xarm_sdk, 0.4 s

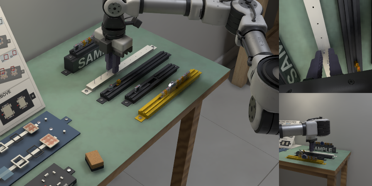R 740 -180 850, 0 -1 -100, -97 24 -1, 14. Camera 227 855 1688, 29 -72 -63, -90 -42 7
arm.set_servo_cartesian([740.2, -180.2, 850.0, -179.7, -0.7, -103.7])
arm.set_gripper_position(110)

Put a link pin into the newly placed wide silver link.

arm.set_servo_cartesian([740.1, -180.2, 850.2, -179.7, -0.6, -103.7])
arm.set_gripper_position(2)
